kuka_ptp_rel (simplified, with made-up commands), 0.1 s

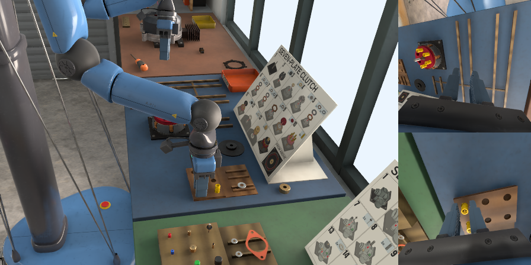R joints 23 4 77 0 -81 -25, 418 -362 27, 0 0 -100, -3 100 0, 22. L joints 7 -10 114 20 -109 -13, 354 176 163, -7 -34 -94, 19 92 -34, 24. Torso joints 832. Base. Camera 295 -1065 697, 13 81 -57, 99 -13 4

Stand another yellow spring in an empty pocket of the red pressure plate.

R: GRIP(0.0)
